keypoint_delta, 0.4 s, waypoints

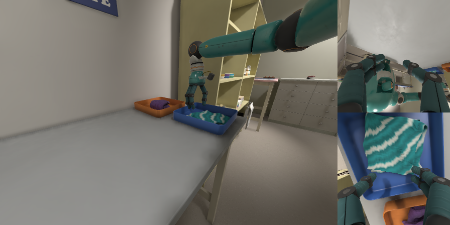R 139 145 517, 8 99 -15, -78 -3 -62, 77, tips 0 -48 145, 12 46 147, -12 47 147. L -499 5 44, 59 80 -9, 12 2 99, 40, tips 0 29 145, 12 -28 147, -12 -29 147. Base. Head -46 20. Camera 203, 0 34 94, 100 0 0

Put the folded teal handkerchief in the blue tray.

R498520499504499505500499496t500500500i500500500m500500500 L500500500500500505499500496t500500500i500499500m500500500
